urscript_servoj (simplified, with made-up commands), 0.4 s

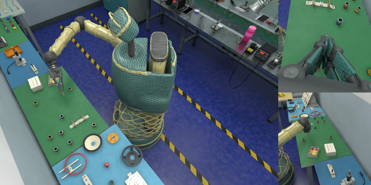R joints 95 32 93 114 125 56 -42, 558 153 903, -31 65 -69, 90 44 1, 2. Torso joints 442. Camera -46 938 1987, 3 -58 -81, -100 -5 1
servoj([1.6578, 0.5563, 1.6224, 1.9864, 2.1767, 0.9800, -0.7412])
rq_move(251)
set_torso([0.442])

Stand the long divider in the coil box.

servoj([1.6333, 0.6788, 1.6375, 1.9237, 2.2129, 1.0411, -0.8302])
rq_move(255)
